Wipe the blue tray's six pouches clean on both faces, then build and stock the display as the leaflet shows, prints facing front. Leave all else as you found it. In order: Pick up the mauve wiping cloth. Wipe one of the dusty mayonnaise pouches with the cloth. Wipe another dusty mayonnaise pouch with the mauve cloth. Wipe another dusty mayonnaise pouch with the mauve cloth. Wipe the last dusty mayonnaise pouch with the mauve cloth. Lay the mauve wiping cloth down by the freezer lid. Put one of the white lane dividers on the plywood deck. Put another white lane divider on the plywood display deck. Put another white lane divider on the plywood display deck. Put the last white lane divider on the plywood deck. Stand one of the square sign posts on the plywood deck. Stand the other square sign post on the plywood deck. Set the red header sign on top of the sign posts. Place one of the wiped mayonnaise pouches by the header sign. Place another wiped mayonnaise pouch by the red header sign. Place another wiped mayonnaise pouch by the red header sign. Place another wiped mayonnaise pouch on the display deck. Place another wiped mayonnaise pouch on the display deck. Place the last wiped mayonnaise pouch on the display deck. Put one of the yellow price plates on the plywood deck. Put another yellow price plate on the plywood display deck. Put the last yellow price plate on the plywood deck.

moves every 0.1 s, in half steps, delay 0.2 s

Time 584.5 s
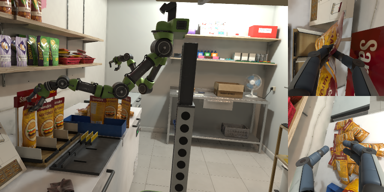C510 R429532823459563566589542515035t500473645i512525646m488525647e513570756 L343583570449581469414450510000t500498640i512490651m488488650e471556607

L496498499502500517500i500526486
L497496500501500511500
L502502501499500507500
L503508503
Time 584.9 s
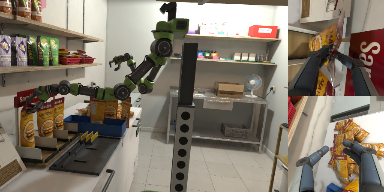C510 R429532823459563566589542515035t500473645i512525646m488525647e513570756 L341585570441575470420441510000t500495638i512489651m488486650e473557606

L506514502
L505514504
L505510504
L504504501
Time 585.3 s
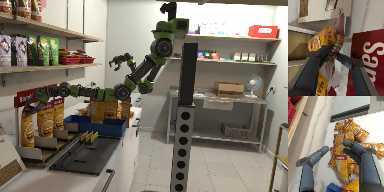C510 R429532823459563566589543515035t500473645i512525646m488525647e513570756 L341588570440574470421440510000t500495638i512488651m488487650e473557607

hold
hold
hold
hold
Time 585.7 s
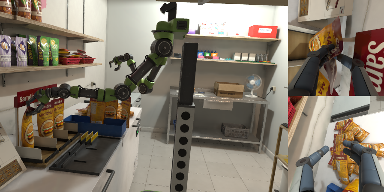C510 R429532823459563566589542515035t500473645i512525646m488525647e513570756 L341589570440574470421440510000t500495637i512488651m488488650e473557607

hold
hold
hold
hold
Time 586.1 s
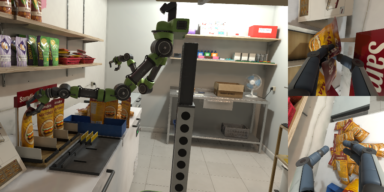C510 R429532823459563566589542515035t500473645i512525646m488525647e513570756 L341589570440574470421440510000t500493636i512488651m488488650e473557607

Lt500497500
hold
hold
hold
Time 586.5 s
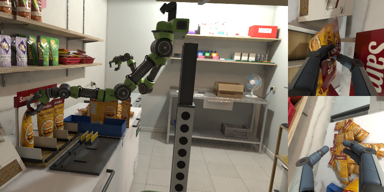C510 R429532823459563566589542515035t500473645i512525646m488525647e513570756 L341589570440574470421440510000t500493636i512488651m488487650e473557607

hold
hold
hold
hold
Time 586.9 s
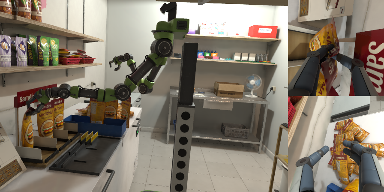C510 R429532823459563566589542515035t500473645i512525646m488525647e513570756 L341589570440574470421440510000t500493636i512487651m488488650e473557607

hold
hold
hold
hold
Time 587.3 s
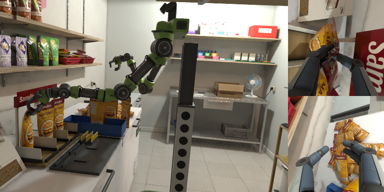C510 R429532823459563566589542515035t500473645i512525646m488525647e513570756 L341589570440574470421440510000t500493636i512487651m488488650e473557607

hold
hold
hold
hold
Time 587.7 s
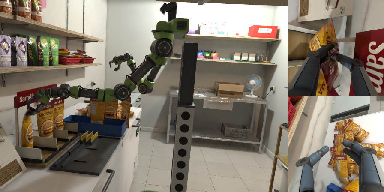C510 R429532823459563566589542515035t500473645i512525646m488525647e513570756 L341589570440574470421440510000t500492635i512487651m488488650e473557606

Lt500498502
hold
hold
hold
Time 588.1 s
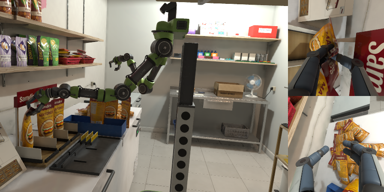C510 R429532823459563566589542515035t500473645i512525646m488525647e513570756 L341589570440574470421440510000t500491634i512487651m488488650e473557606

hold
hold
hold
hold
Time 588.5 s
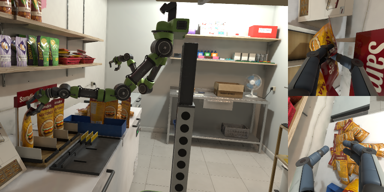C510 R429532823459563566589542515035t500473645i512525646m488525647e513570756 L341589570440574470421440510000t500491635i512486651m488488650e473557606

hold
hold
hold
hold
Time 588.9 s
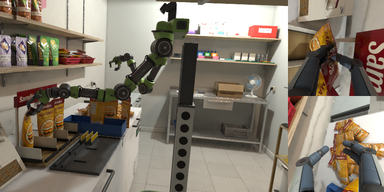C510 R429532823459563566589542515035t500473645i512525646m488525647e513570756 L341589570440574470421440510000t500491634i512486651m488488650e473557606

hold
hold
hold
hold
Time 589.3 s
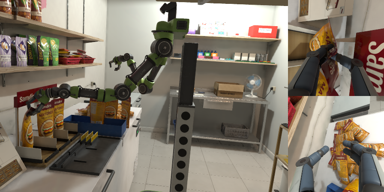C510 R429532823459563566589542515035t500473645i512525646m488525647e513570756 L341589570440574470421440510000t500490634i512486651m488487650e473557606

Lt500500503
hold
hold
hold
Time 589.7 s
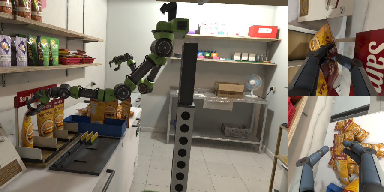C510 R429532823459563566589542515035t500473645i512525646m488525647e513570756 L341589570440574470421440510000t500490634i512486651m488487650e473557606

hold
hold
hold
hold
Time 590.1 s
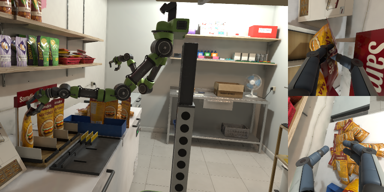C510 R429532823459563566589542515035t500473645i512525646m488525647e513570756 L341589570440574470421440510000t500491635i512486651m488487650e473557607

hold
Lt500498500
hold
hold
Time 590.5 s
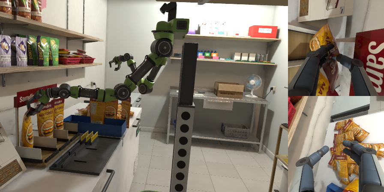C510 R429532823459563566589542515035t500473645i512525646m488525647e513570756 L341589570440574470421440510000t500493637i512487651m488488650e473557607

hold
hold
hold
Lt500495499
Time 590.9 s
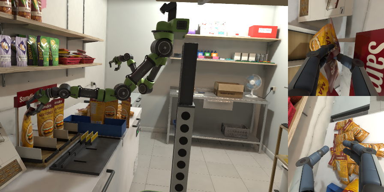C510 R429532823459563566589542515035t500473645i512525646m488525647e513570756 L341589570440574470421440510000t500495637i512488651m488487650e473557607

hold
hold
hold
hold
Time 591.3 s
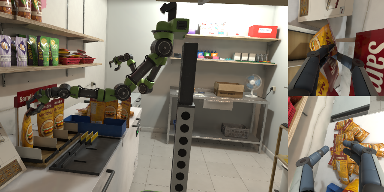C510 R429532823459563566589542515035t500473645i512525646m488525647e513570756 L341589570440574470421440510000t500495637i512488651m488488650e473557607

hold
hold
hold
hold
